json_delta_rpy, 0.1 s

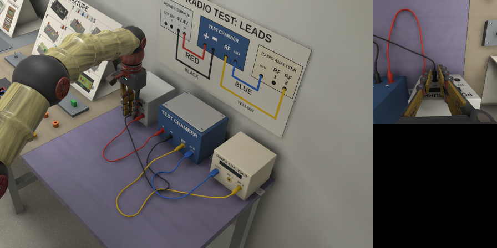R 738 334 53, 0 1 -100, -5 100 1, 19. Camera 100 -492 918, 56 50 -66, 72 -69 9

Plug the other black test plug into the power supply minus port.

{"arm": {"position": {"x": -0.4, "y": -0.3, "z": 3.6}}}
